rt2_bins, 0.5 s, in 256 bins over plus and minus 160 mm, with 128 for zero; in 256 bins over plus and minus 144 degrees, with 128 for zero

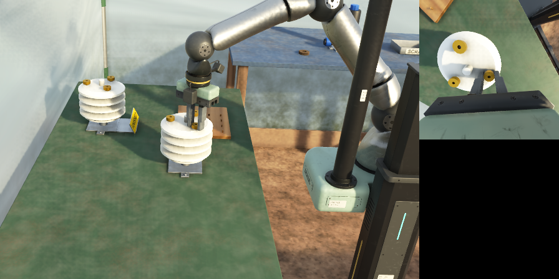R -1 566 160, 0 0 -100, -59 -81 0, 24. Base. Camera -1235 608 774, 88 -6 -47, -3 -100 6

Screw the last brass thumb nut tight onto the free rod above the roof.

0 128 128 129 128 128 110 255 128 128 128
